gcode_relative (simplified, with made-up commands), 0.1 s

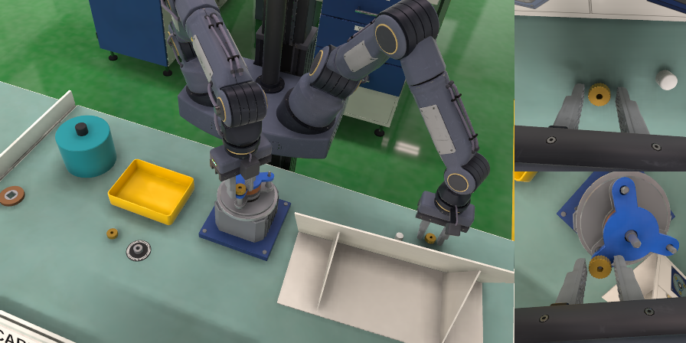R 489 113 177, -1 0 -100, -78 63 1, 31. L 326 533 16, 1 0 -100, 1 -100 0, 36. Base. Camera 1066 334 916, -64 -21 -74, -36 93 4

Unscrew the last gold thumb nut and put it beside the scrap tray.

T1 G91 G1 X-0.4 Y0.3 Z-0.1 A-0.2 B-0.2 C-4.3 S30.6
